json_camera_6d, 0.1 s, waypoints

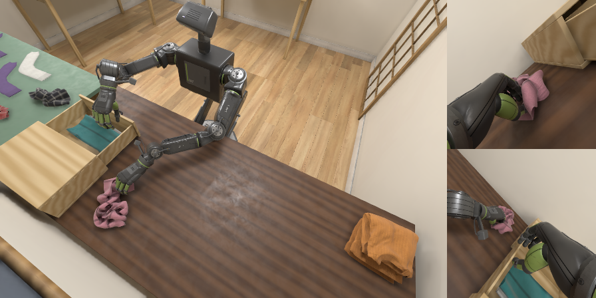R -480 -114 871, -8 69 72, -18 70 -69, 34, tips 15 22 124, 21 71 125, 4 71 125, -12 72 122, -28 74 109. L -449 172 903, -37 76 53, 59 -24 77, 11, tips 15 -35 123, 21 -60 125, 4 -61 126, -12 -61 122, -28 -63 110. Base. Camera 886, 5 -56 -83
{"right": {"position": [-0.480, -0.114, 0.871], "rotation": [0.980, 0.187, -0.071, -0.184, 0.702, -0.688], "gripper": 0.034, "thumb": [0.015, 0.022, 0.124], "index": [0.021, 0.071, 0.125], "middle": [0.004, 0.071, 0.125], "ring": [-0.012, 0.072, 0.122], "little": [-0.028, 0.074, 0.109]}, "left": {"position": [-0.449, 0.172, 0.903], "rotation": [-0.712, -0.600, 0.365, 0.594, -0.237, 0.769], "gripper": 0.011, "thumb": [0.015, -0.035, 0.123], "index": [0.021, -0.060, 0.125], "middle": [0.004, -0.061, 0.126], "ring": [-0.012, -0.061, 0.122], "little": [-0.028, -0.063, 0.110]}, "base": [0.000, 0.000, 0.000]}

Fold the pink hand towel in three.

{"right": {"position": [-0.480, -0.114, 0.872], "rotation": [0.980, 0.188, -0.071, -0.184, 0.702, -0.688], "gripper": 0.035, "thumb": [0.015, 0.022, 0.124], "index": [0.021, 0.072, 0.125], "middle": [0.004, 0.072, 0.125], "ring": [-0.012, 0.072, 0.122], "little": [-0.028, 0.073, 0.110]}, "left": {"position": [-0.421, 0.182, 0.904], "rotation": [-0.712, -0.599, 0.367, 0.601, -0.250, 0.759], "gripper": 0.016, "thumb": [0.015, -0.030, 0.125], "index": [0.021, -0.061, 0.125], "middle": [0.004, -0.061, 0.126], "ring": [-0.012, -0.061, 0.122], "little": [-0.027, -0.063, 0.110]}, "base": [0.000, 0.000, 0.000]}
